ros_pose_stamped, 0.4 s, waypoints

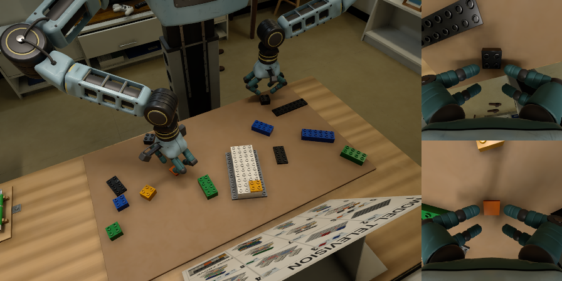R 389 -233 35, 0 0 -100, -91 -41 0, 32, tips 19 -24 109, 19 24 109, -19 25 109, -19 -24 109. L 218 154 34, 0 0 -100, -28 -96 0, 33, tips 19 25 109, 19 -25 109, -19 -25 109, -19 25 109. Base. Camera 879 -294 682, -62 22 -75, 39 92 -5
right_pose: {position: {x: 0.3893, y: -0.2326, z: 0.0350}, orientation: {x: 0.838, y: -0.545, z: 0.000, w: 0.001}}
right_gripper: {position: 0.0322}
right_thumb: {thumb_x: 0.0185, thumb_y: -0.0241, thumb_z: 0.1092}
right_index: {index_x: 0.0186, index_y: 0.0243, index_z: 0.1092}
right_middle: {middle_x: -0.0186, middle_y: 0.0246, middle_z: 0.1093}
right_ring: {ring_x: -0.0186, ring_y: -0.0245, ring_z: 0.1094}
left_pose: {position: {x: 0.2184, y: 0.1542, z: 0.0337}, orientation: {x: 0.990, y: -0.140, z: 0.000, w: 0.001}}
left_gripper: {position: 0.0329}
left_thumb: {thumb_x: 0.0186, thumb_y: 0.0246, thumb_z: 0.1094}
left_index: {index_x: 0.0186, index_y: -0.0245, index_z: 0.1092}
left_middle: {middle_x: -0.0186, middle_y: -0.0249, middle_z: 0.1093}
left_ring: {ring_x: -0.0186, ring_y: 0.0246, ring_z: 0.1094}
base: {forward: 0.0000, left: 0.0000, turn_left: 0.000}

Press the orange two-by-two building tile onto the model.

right_pose: {position: {x: 0.3895, y: -0.2323, z: 0.0051}, orientation: {x: 0.838, y: -0.545, z: 0.000, w: 0.001}}
right_gripper: {position: 0.0326}
right_thumb: {thumb_x: 0.0185, thumb_y: -0.0235, thumb_z: 0.1087}
right_index: {index_x: 0.0186, index_y: 0.0238, index_z: 0.1087}
right_middle: {middle_x: -0.0186, middle_y: 0.0242, middle_z: 0.1089}
right_ring: {ring_x: -0.0186, ring_y: -0.0250, ring_z: 0.1095}
left_pose: {position: {x: 0.2182, y: 0.1540, z: 0.0338}, orientation: {x: 0.990, y: -0.140, z: 0.000, w: 0.001}}
left_gripper: {position: 0.0324}
left_thumb: {thumb_x: 0.0186, thumb_y: 0.0242, thumb_z: 0.1095}
left_index: {index_x: 0.0186, index_y: -0.0246, index_z: 0.1090}
left_middle: {middle_x: -0.0186, middle_y: -0.0258, middle_z: 0.1096}
left_ring: {ring_x: -0.0186, ring_y: 0.0245, ring_z: 0.1095}
